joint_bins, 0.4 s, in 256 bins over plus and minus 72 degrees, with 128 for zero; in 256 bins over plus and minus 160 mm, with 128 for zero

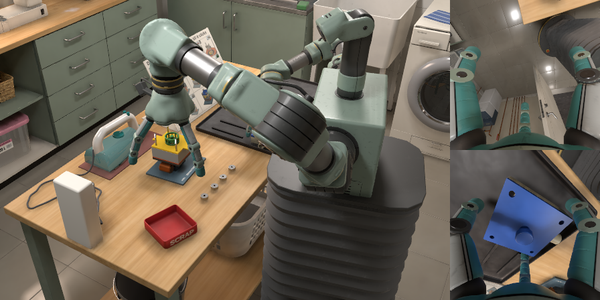R joints 55 89 -81 121 -128 81 112, 302 -455 32, 0 0 -100, 15 99 0, 138, tips 0 -77 147, 67 38 147, -67 38 147. L joints -7 133 31 101 -85 121 -102, 347 354 477, 0 0 -100, 0 -100 0, 142, tips 0 82 147, 71 -41 147, -71 -41 147. Torso joints 432. Base. Camera 12 1121 1060, 23 -79 -57, -96 -28 0

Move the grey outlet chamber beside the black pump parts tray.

137 131 139 133 132 149 113 248 128 128 128 128 128 128 128 128 128 128 128 128 128 128 128 128 255 128 128 128 128 128 128 128 128 128 128 128 128 128
